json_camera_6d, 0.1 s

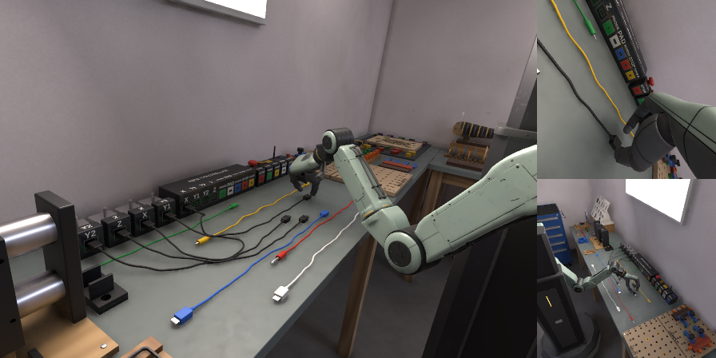R 131 36 1114, 20 71 68, -81 -26 52, 16, tips 20 32 149, 20 81 150, 8 52 89, -14 48 80. Base. Camera 425, 9 -94 -33
{"arm": {"position": [0.131, 0.036, 1.114], "rotation": [-0.543, 0.658, -0.522, -0.814, -0.261, 0.518], "gripper": 0.016, "thumb": [0.020, 0.032, 0.149], "index": [0.020, 0.081, 0.150], "middle": [0.008, 0.052, 0.089], "ring": [-0.014, 0.048, 0.080]}, "base": [0.000, 0.000, 0.000]}

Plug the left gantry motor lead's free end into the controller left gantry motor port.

{"arm": {"position": [0.131, 0.047, 1.119], "rotation": [-0.547, 0.657, -0.519, -0.812, -0.263, 0.522], "gripper": 0.016, "thumb": [0.020, 0.032, 0.149], "index": [0.020, 0.081, 0.150], "middle": [0.007, 0.052, 0.089], "ring": [-0.014, 0.048, 0.079]}, "base": [0.000, 0.000, 0.000]}
